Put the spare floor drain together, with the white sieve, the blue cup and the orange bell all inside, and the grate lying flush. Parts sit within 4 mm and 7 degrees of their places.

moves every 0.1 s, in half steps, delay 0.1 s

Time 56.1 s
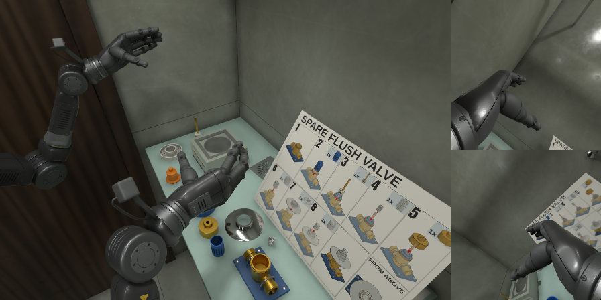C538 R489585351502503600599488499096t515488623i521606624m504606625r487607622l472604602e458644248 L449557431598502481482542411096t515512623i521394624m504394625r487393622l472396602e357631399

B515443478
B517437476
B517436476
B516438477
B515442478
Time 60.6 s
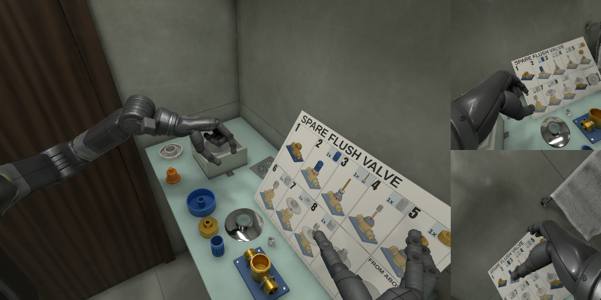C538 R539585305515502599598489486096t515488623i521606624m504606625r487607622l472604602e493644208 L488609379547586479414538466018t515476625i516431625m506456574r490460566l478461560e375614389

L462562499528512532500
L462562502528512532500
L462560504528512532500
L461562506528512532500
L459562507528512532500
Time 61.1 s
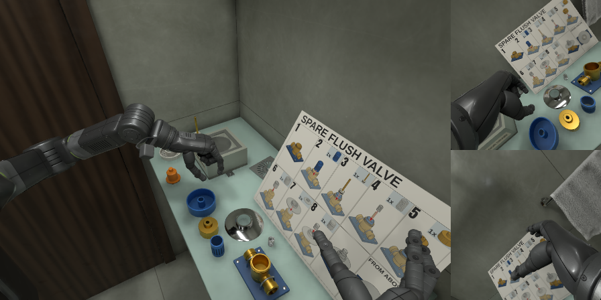C538 R539585305515502599598489486096t515488623i521606624m504606625r487607622l472604602e493644208 L478625380522598497404521482018t515476625i515431625m506456574r490460566l478461560e372610390

L459562507528512532500
L464558509526510528500
L472552508522510524500
L481542507516508519500
L488530505509504511500
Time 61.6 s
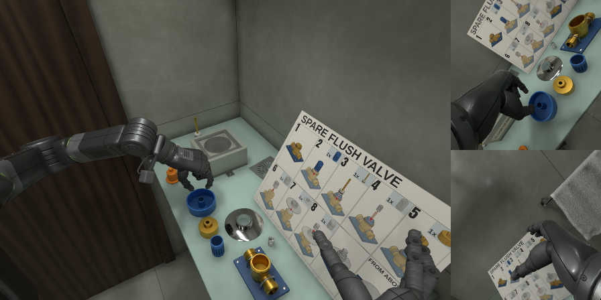C538 R539585305515502599598489486096t515488623i521606624m504606625r487607622l472604602e493644208 L469639383501599515400502493018t515476625i515431625m506456574r490460566l478461560e370609390

L496518502
L498510499502500501500
hold
hold
hold
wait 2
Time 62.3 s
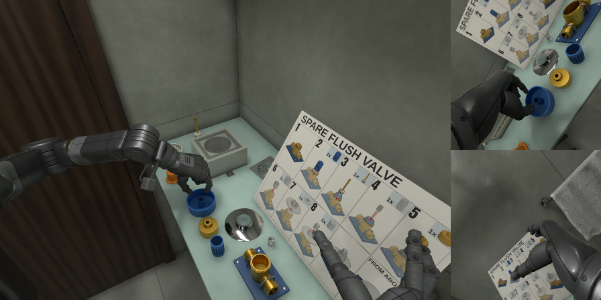C538 R539585305515502599598489486096t515488623i521606624m504606625r487607622l472604602e493644208 L469641384499599517400500493018t515476625i515431625m506456574r490460566l478461560e370610390

L500496500
hold
L500496500
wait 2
L503518503
L505536507
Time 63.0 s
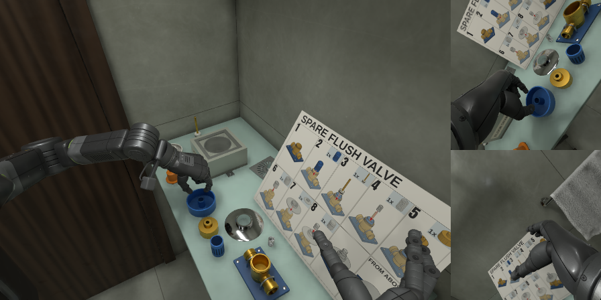C538 R539585305515502599598489486096t515488623i521606624m504606625r487607622l472604602e493644208 L469642384499599517400500493018t515476625i515431625m506456574r490460566l478461560e370610390

L503550508
L503544505
L502534501
L500524500
L500514500
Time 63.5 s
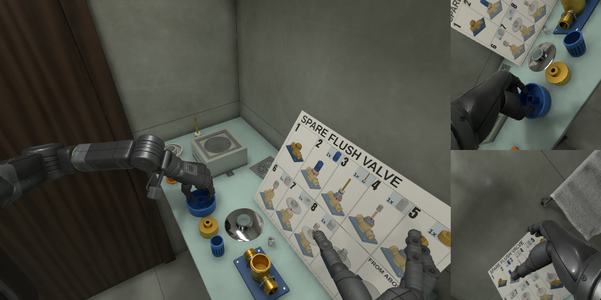C538 R539585305515502599598489486096t515488623i521606624m504606625r487607622l472604602e493644208 L469652385499599517400500493018t515476625i515431625m506456574r490460566l478461560e369613388

L500510500
hold
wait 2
Lt500496500i500503500
Lt500494500i500505500
Lt500494500
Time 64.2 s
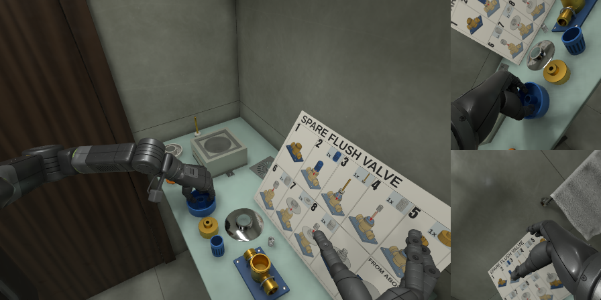C538 R539585305515502599598489486096t515488623i521606624m504606625r487607622l472604602e493644208 L469653385499599517400500493015t515474625i516432625m506456574r490460566l478461560e369614388

Lt500495500i500505500
Lt500495500i500505500
Lt500495500i500505500
Lt500496499i500504499
Lt500490496i501510496m500500498r500500498l501500498
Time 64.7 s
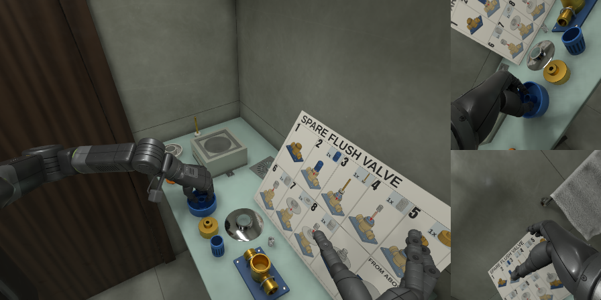C538 R539585305515502599598489486096t515488623i521606624m504606625r487607622l472604602e493644208 L469653385499599517400500493008t515469625i515437626m506456574r490460566l478461560e369614388

Lt501484494i502516494m500500497r500500497
Lt502483494i503516494m500500497l501500497
Li503516495m500500497r500500497l501500497
Lt502483495m500500497r500500497
Lm500500497r500500497l501500497
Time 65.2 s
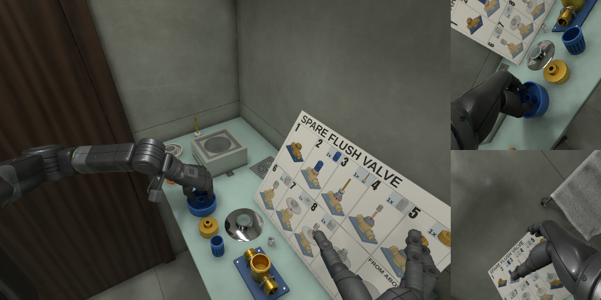C538 R539585305515502599598489486096t515488623i521606624m504606625r487607622l472604602e493644208 L469653385499599517400500493006t515468624i516438625m506456570r490460562l479461556e369614388

Li502516494m500500497r500500497
hold
Lm500500497r500499497l500500498
L498488499
L498468499
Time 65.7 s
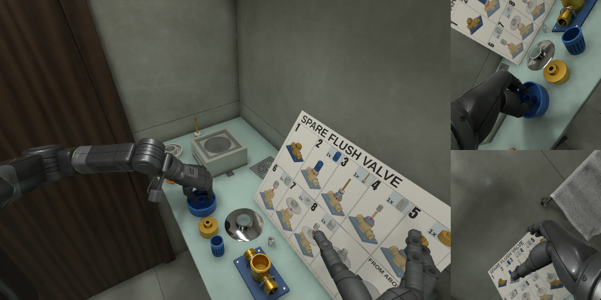C538 R539585305515502599598489486096t515488623i521606624m504606625r487607622l472604602e493644208 L469653385499599517400500493006t515468624i516438625m506456566r491460558l479461553e369614388

L502440504500498500500m500500497r499499499l500499499
L504414511500494500500
L508402531500492500500
L513406553500490500500m500499499r500499499l500499499
L517422575500490500500
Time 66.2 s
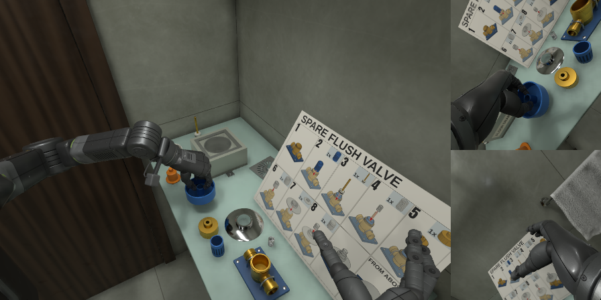C538 R539585305515502599598489486096t515488623i521606624m504606625r487607622l472604602e493644208 L470637389498599517401500489006t515468624i516438625m507456563r490459557l479460552e373608392

L521440592500488500500
L522462603501488498500
L524476610501488498500
L524490610501488498500
L524498610501488498500
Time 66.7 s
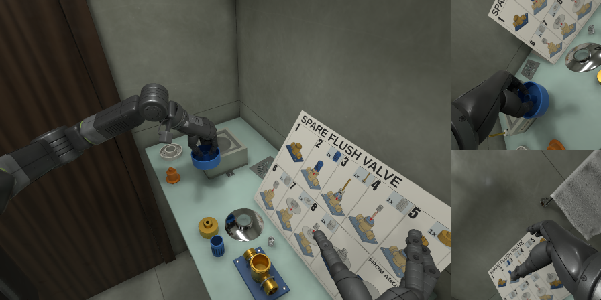C538 R539585305515502599598489486096t515488623i521606624m504606625r487607622l472604602e493644208 L475626412497599517402501480006t515468624i516438625m507455562r490458556l478459551e381604394

L522508606501490498500
L520514596501492498500
L516520577503492500500
L511522554503494500500
L507522532
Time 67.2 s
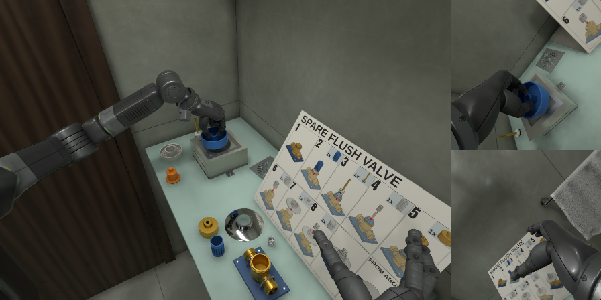C538 R540585305515502599598489486096t515488623i521606624m504606625r487607622l472604602e493644208 L480629435496599516404501472006t515468624i516438625m507455562r490458556l478459551e390604394

L502520513
L500514503
hold
hold
hold
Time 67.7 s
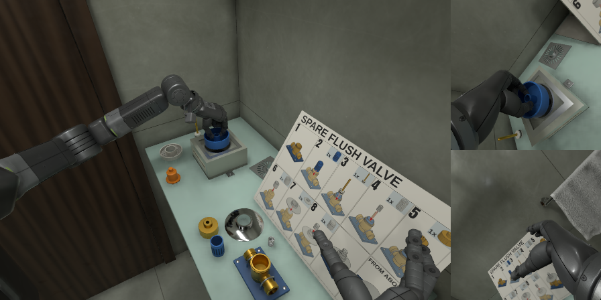C538 R539585305515502599598489486096t515488623i521606624m504606625r487607622l472604602e493644208 L481633438496599517404501472006t515468624i516438625m507455562r490458556l478459551e391605394

hold
hold
L498496496
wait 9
L500500497
L501502496
L501504496
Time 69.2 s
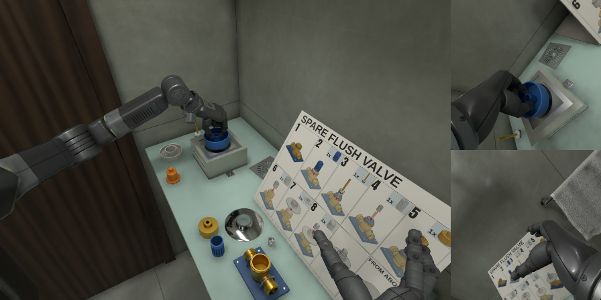C538 R539585305515502599598489486096t515488623i521606624m504606625r487607622l472604602e493644208 L481633438496598517404501472006t515468624i516438625m507455562r490458556l478459551e391605394

L500504497
L500504497
L500506497
L500508497
L498510499
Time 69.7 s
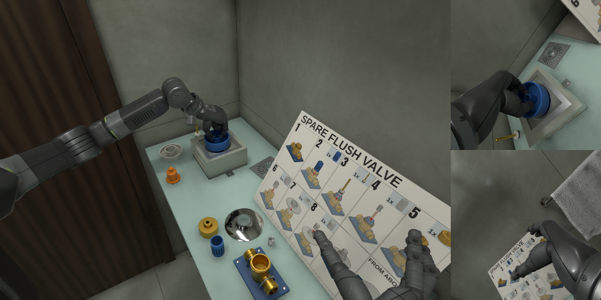C538 R539585305515502599598489486096t515488623i521606624m504606625r487607622l472604602e493644208 L481635438496598517404501472006t515468624i516438625m507455562r490458556l478459551e391606393

L498510499
L498510499
L500510497
L500508497
L500508497
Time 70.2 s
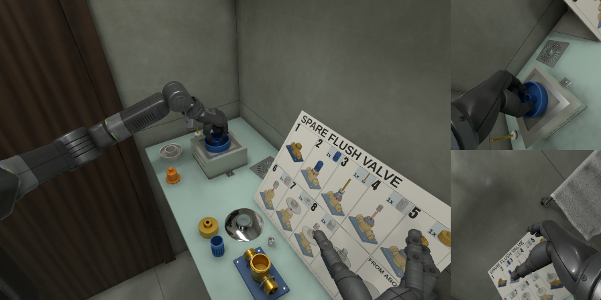C538 R539585305515502599598489486096t515488623i521606624m504606625r487607622l472604602e493644208 L481638438496599517404501472006t515468624i516438625m507455562r490458556l478459551e390607393

L500508497
L500510497
L500510497
L498510499
L498510499
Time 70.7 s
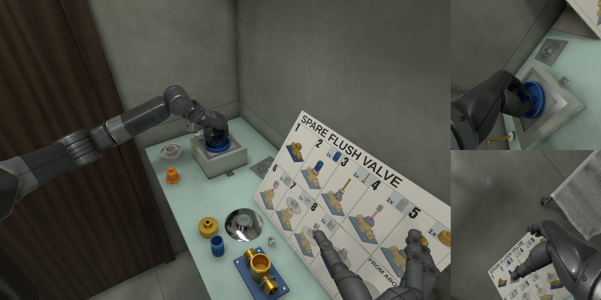C538 R539585305515502599598489486096t515488623i521606624m504606625r487607622l472604602e493644208 L481641438496599517404501472006t515468624i516438625m507455562r490458556l478459551e390608392

L498508499
L500508497
L500508497
L500510497
L498510499
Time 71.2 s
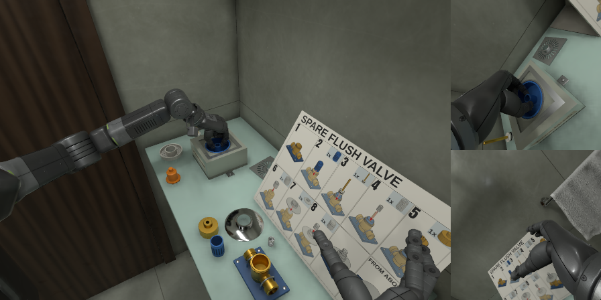C538 R539585305515502599598489486096t515488623i521606624m504606625r487607622l472604602e493644208 L481644438496599517404501472006t515468624i516438625m507455562r490458556l478459551e390609392

L498510499
L498510499
L500508497
L500508497e499498502
L500508497
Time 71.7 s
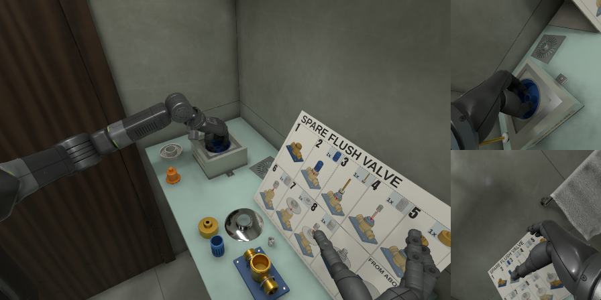C538 R539585305515502599598489486096t515488623i521606624m504606625r487607622l472604602e493644208 L481647438496599517404501472006t515468624i516438625m507455562r490458556l478459551e390610392

L498508499
L498510499
L498510499
L500508497
L500502497
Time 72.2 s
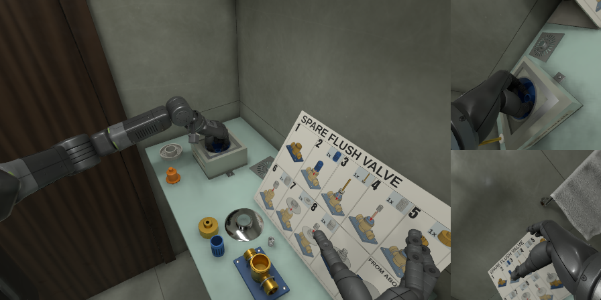C538 R539585305515502599598489486096t515488623i521606624m504606625r487607622l472604602e493644208 L481650438496599517404501472006t515468624i516438625m507455562r490458556l478459551e389611391

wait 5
L498500499
hold
hold
L500498500t501490497i501509497
Lt500499500i500501500
Lt500501500i500499500
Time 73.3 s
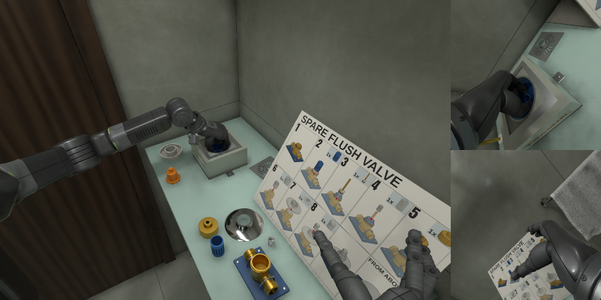C538 R539585305515502599598489486096t515488623i521606624m504606625r487607622l472604602e493644208 L481650438496598517404501472007t515469624i515438625m507455562r490458556l478459551e389611391

Lt500502500i500499500
Lt500502500i500498500
Lt500502500
L498496499
Lm500501503r500501502l500501502
Lm500501504r500501504l500501503
L500494497i500499500m500501508l500501506
Lr500501506
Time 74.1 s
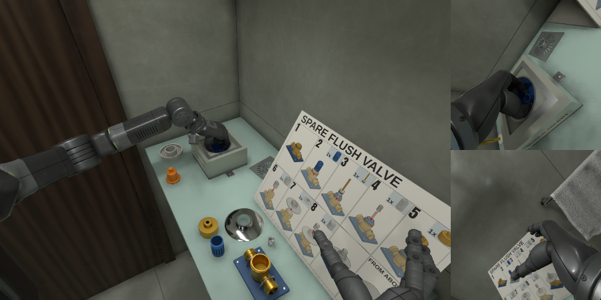C538 R539585305515502599598489486096t515488623i521606624m504606625r487607622l472604602e493644208 L481650438496598517404501472011t515472624i515435626m507456565r490459559l478460553e389611391

Lm500500504
L498496499m500500502r500500504l500500502
Lm500500502r500500502
Lr500500502l501500502
L500486497t500501500m499500502
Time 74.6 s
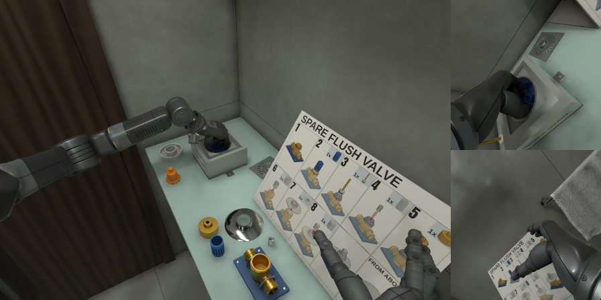C538 R539585305515502599598489486096t515488623i521606624m504606625r487607622l472604602e493644208 L481650438496598517404501472012t515472624i515434626m507457572r490460565l478460558e389611391

L500466497m499500502
L498438496502500501500
L495412496506500502500m500500501
L477410483510502503500
L448424466517504504500
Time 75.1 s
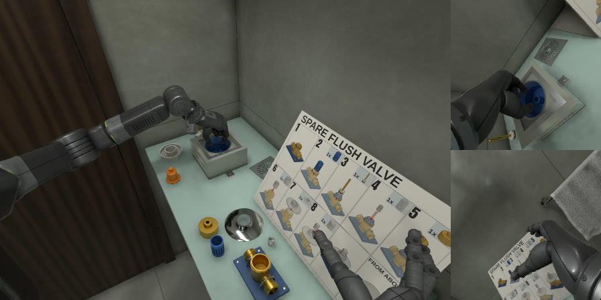C538 R540585305515502599598489486096t515488623i521606624m504606625r487607622l472604602e493644208 L480636437495598520404501472013t515473624i515434626m506457574r490460566l479460559e388606393

L419454447519504506500
L403478438520506507500
L399498437522506508500
L399508437523506507500
L407518439520504507500
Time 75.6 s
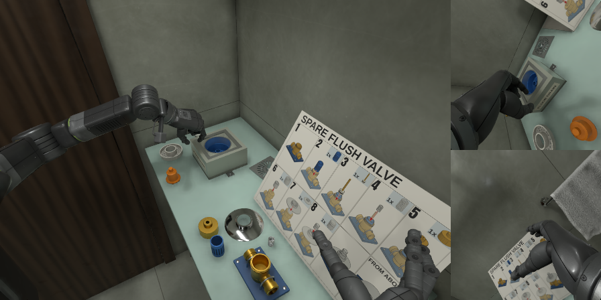C538 R539585305515502599598489486096t515488623i521606624m504606625r487607622l472604602e493644208 L458630425492592538403501476013t515473624i515434626m506457574r490460566l479460559e362599392

L416522444516504506500
L432526453512504505500
L450526466509504505500
L471524478
L487522491503500503500
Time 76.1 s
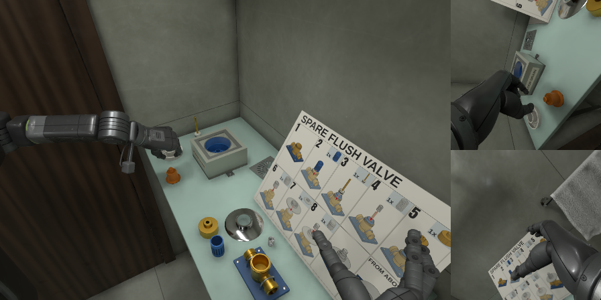C538 R539585305515502599598489486096t515488623i521606624m504606625r487607622l472604602e493644208 L443636415490587548402500479013t515473624i515434626m506457574r490460566l479460559e346587388

L497516497
hold
L501502498
hold
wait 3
L504500501
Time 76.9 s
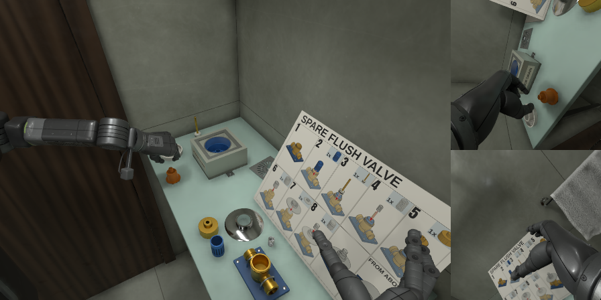C538 R539585305515502599598489486096t515488623i521606624m504606625r487607622l472604602e493644208 L442638415489587548402500479013t515473624i515434626m506457574r490460566l479460559e346587388

hold
L503500500
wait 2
L503514500
L504528501
L504538498
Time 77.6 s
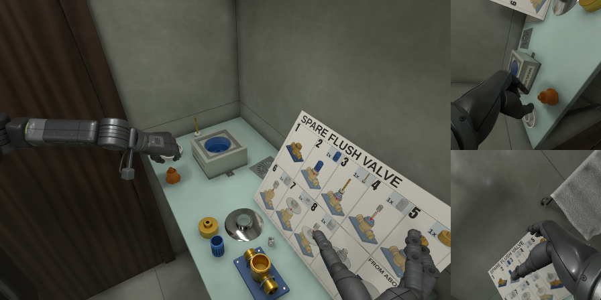C538 R539585305515502599598489486096t515488623i521606624m504606625r487607622l472604602e493644208 L443640415489587548402500479013t515473624i515434626m506457574r490460566l479460559e347590388

L503534500
L503526500
L501518498
L501510498
L501506498
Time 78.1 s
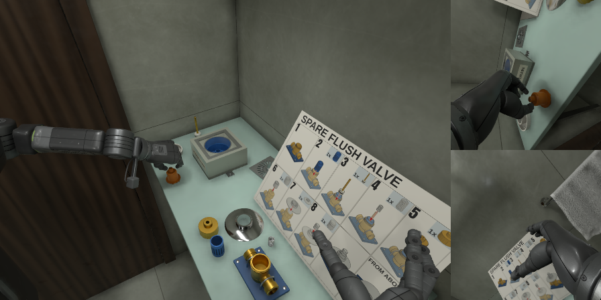C538 R539585305515502599598489486096t515488623i521606624m504606625r487607622l472604602e493644208 L443647415489587548402500479013t515473624i515434626m506457574r490460566l479460559e347592388

hold
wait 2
Lt501497500i500503500
Lt500495500i500505500
Lt500495500i500506500
Lt500495500i500506500
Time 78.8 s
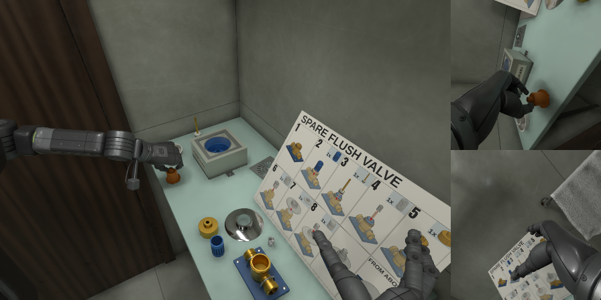C538 R539585305515502599598489486096t515488623i521606624m504606625r487607622l472604602e493644208 L443648415489587548402500479008t515470624i515437626m506457574r490460566l479460559e347593388

Lt500495500i500506500
Lt500495500i501506500
Lt500498499i500504499
Lt501493497i502508496m500500499r500500498l500500499
Lt501488496i502512495m500500497r500500497l500500497
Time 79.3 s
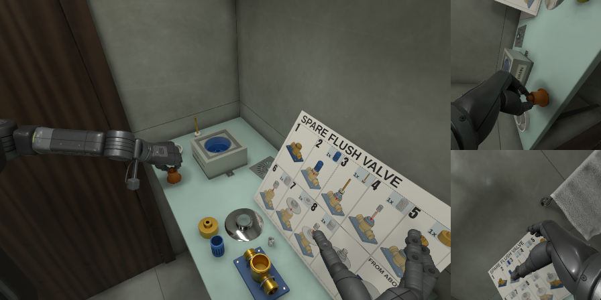C538 R539585305515502599598489486096t515488623i521606624m504606625r487607622l472604602e493644208 L443648415489587548402500479003t515467625i516442626m506457574r490460566l479460559e347593388

Lt502486495i502512495
Lm500500497r500500497
Lm500500497r500500497l501499498
Lm500500497l501499498
Li502513496m500500497r500500497l500499498
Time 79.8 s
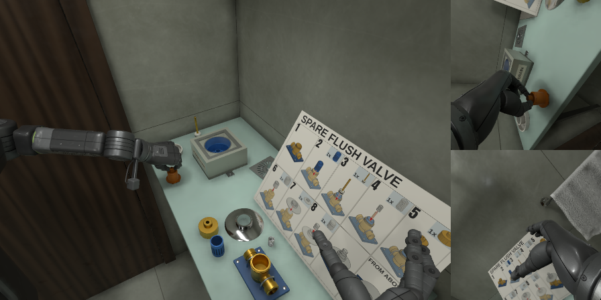C538 R539585305515502599598489486096t515488623i521606624m504606625r487607622l472604602e493644208 L443648415490587548402500479002t515466624i516442625m506456569r490460561l479459555e347593388

hold
Lt501488497m500500497r500499497l500500498
L500490500
L500470500m500500497l500499498
L507440504501502498500m500500497r499499498l500499498
L518414510501504498500
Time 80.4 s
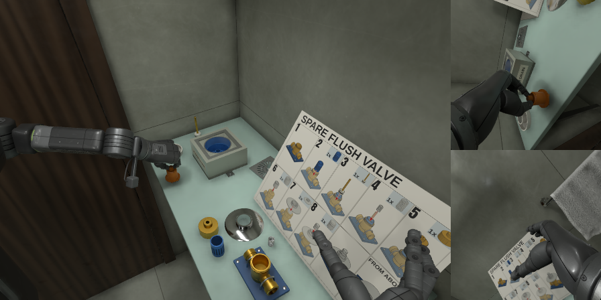C538 R539585305515502599598489486096t515488623i521606624m504606625r487607622l472604602e493644208 L443643415490587548402500479002t515466624i516442626m506456564r490459557l478458552e347591388

L534404519500506497500e524496512
L553408530500508497500t502488496m500499499r500498499e545522518
L571418540500508497500e574536524
L582432546500508497500e593546524
L591444551500508497500e604540523
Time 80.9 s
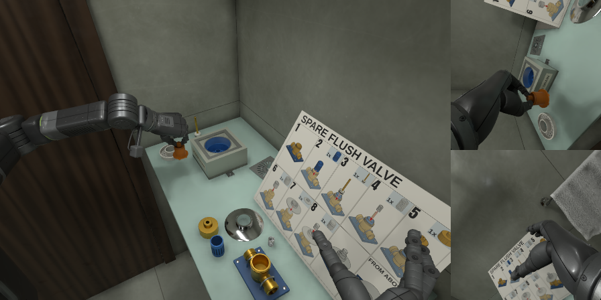C538 R539585305515502599598489486096t515488623i521606624m504606625r487607622l472604602e493644208 L456623423494587548401502485002t515466624i516442626m506455563r490457556l478458551e359595392

L594460554501508498500
L595480555503508497500
L594506554503508497500
L576536544501508496500
L548562527
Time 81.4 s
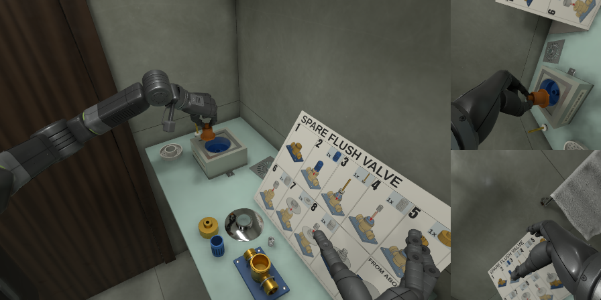C538 R540585305515502599598489486096t515488623i521606624m504606625r487607622l472604602e493644208 L478621436499588548400504492002t515466624i516442626m506455563r490457556l478458551e383602395

L521572513503504497500
L503564503
L498546499
L498532499
L498520499
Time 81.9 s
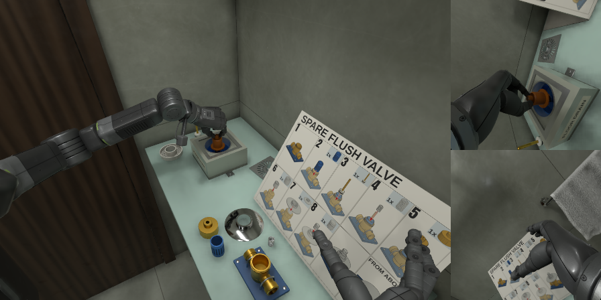C538 R539585305515502599598489486096t515488623i521606624m504606625r487607622l472604602e493644208 L481634438501587549400505494002t515466624i516442626m506455563r490457556l478458551e384607393

L498508499
hold
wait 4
L497496497
hold
hold
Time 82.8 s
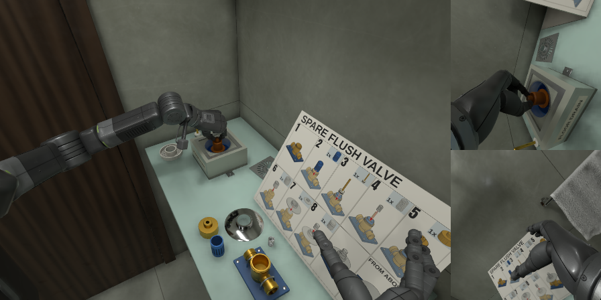C538 R539585305515502599598489486096t515488623i521606624m504606625r487607622l472604602e493644208 L481636438501587549400505494002t515466624i516442626m506455563r490457556l478458551e383608393

hold
L501498498
L501500498
L501500498501500498500
L500502497
L500504497
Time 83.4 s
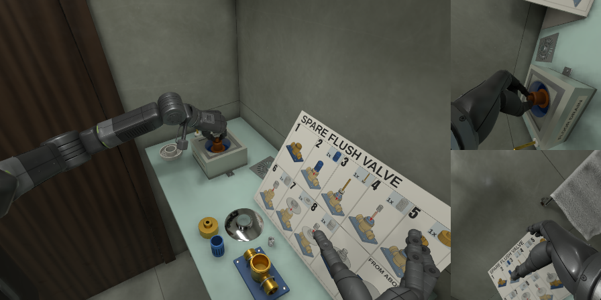C538 R539585305515502599598489486096t515488623i521606624m504606625r487607622l472604602e493644208 L481636438502587550400506494002t515466624i516442626m506455563r490457556l478458551e383608393

L500506497
L500508497
L498508499
L498508499
L500508500
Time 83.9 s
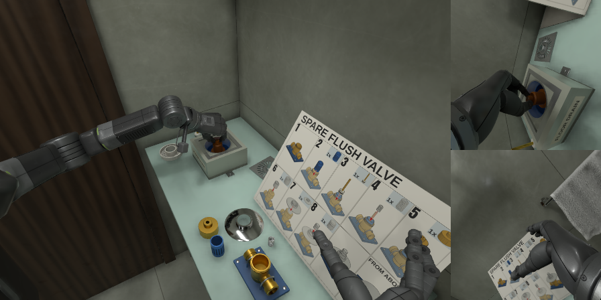C538 R539585305515502599598489486096t515488623i521606624m504606625r487607622l472604602e493644208 L481638438502587550400506494002t515466624i516442626m506455563r490457556l478458551e383609392

L500508497
L500510497
L500510497
L500510500
L498508499
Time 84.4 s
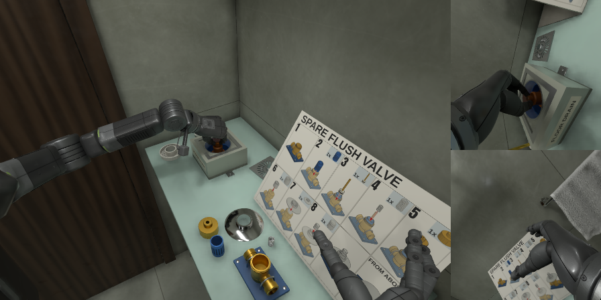C538 R539585305515502599598489486096t515488623i521606624m504606625r487607622l472604602e493644208 L481641438502587550400506494002t515466624i516442626m506455563r490457556l478458551e383610392

L500508497
L500508497
L501508498
L498508499
L500506497
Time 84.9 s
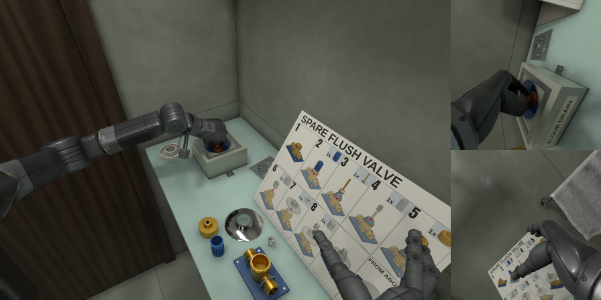C538 R539585305515502599598489486096t515488623i521606624m504606625r487607622l472604602e493644208 L481644438502587550400506494002t515466624i516442626m506455563r490457556l478458551e383611391

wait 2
L498498499t501494498i501506498
Lt501500500i500501500
Lt500501500i500499500
Lt500502500i500498500
Lt500502500i500498500
Lt500503500i499497500
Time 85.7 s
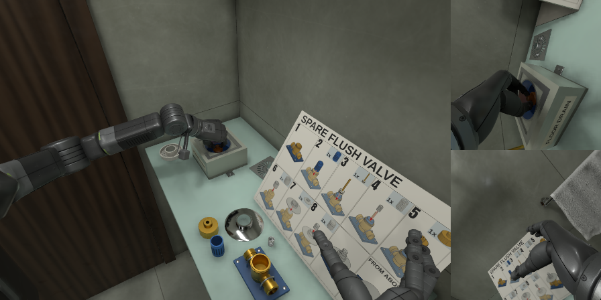C538 R539585305515502599598489486096t515488623i521606624m504606625r487607622l472604602e493644208 L481644438502587550400506494006t515468624i516440626m506455563r490457556l478458551e382611391

L501496498t500505500i499494500m500501504r500502504l500502502
Lt500503500l501503503
Lm500501508r500502507l500501504
Lt500499500i500500499m500500505r500500504l500501503
L498484499t500504500i500496500m500499504r500500504l500500502
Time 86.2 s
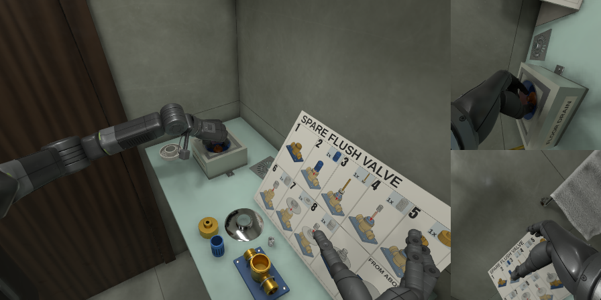C538 R539585305515502599598489486096t515488623i521606624m504606625r487607622l472604602e493644208 L481644438502587550400506494012t515472624i515434626m507457570r490459562l478460555e383611391

L498464499t500510500i500490500m500500502l500500502
L487442502502496501500t500514500i500486500m500500502r500500502l501500502
L467428508502490501500m500500502r500500502
L436436516500486503500m500500503l500500502
L412458522500484503500r500501501l500500502
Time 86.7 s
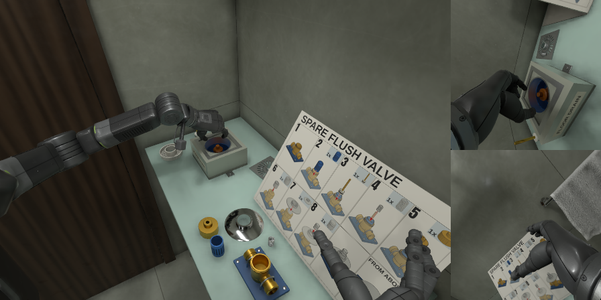C538 R540585305515502599598489486096t515488623i521606624m504606625r487607622l472604602e493644208 L476632439499587550401505489032t515485624i515420625m507456573r490459565l479461558e379606393

L396484527502482504500r500501501
L392500528502480504500
L392512528500478506500
L394522528499478504500
L404532526499482504500
